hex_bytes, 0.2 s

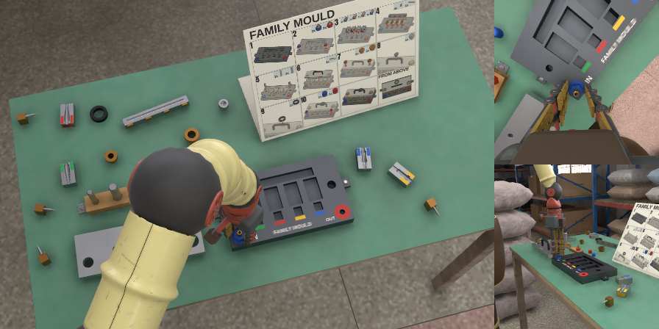R -8 1375 445, 1 100 0, 79 0 -62, 34. Base. Camera 1433, 1 91 41, 100 -1 0

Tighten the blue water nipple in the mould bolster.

8017FC8017FF7FB28FBDB800800800
